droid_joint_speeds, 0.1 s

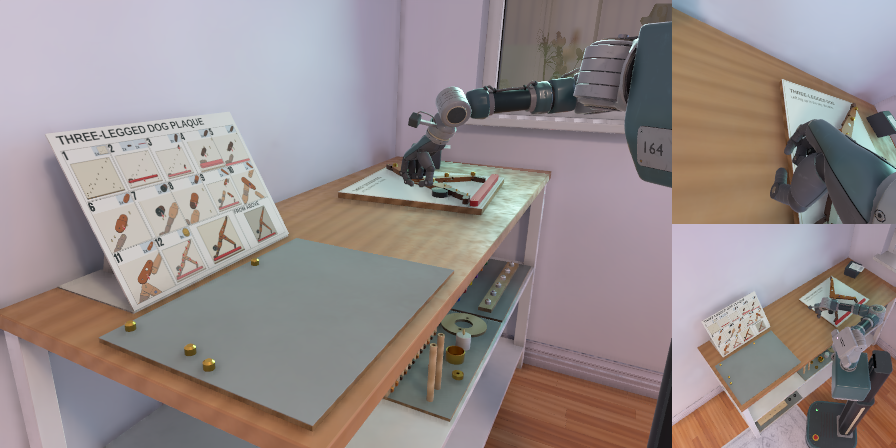R joints 98 132 -106 117 53 -68 65, 187 -611 68, -1 12 -99, 32 -94 -12, 11, tips 18 28 106, 17 66 108, 6 43 74, -10 40 66, -22 39 59. Torso joints 650. Base. Camera 702 527 368, -24 -92 -31, -97 26 0

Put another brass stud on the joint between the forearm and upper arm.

[0.11, -0.52, -0.27, 0.36, -0.27, -0.26, 0.60, 0.88, 0.000, 0.000, 0.000, 0.000, 0.000, 0.000, 0.000, 0.000, 0.000, 0.000, 0.000, 0.000, 0.000, 0.000, 0.000, 0.011, 0.000, 0.000, 0.00]
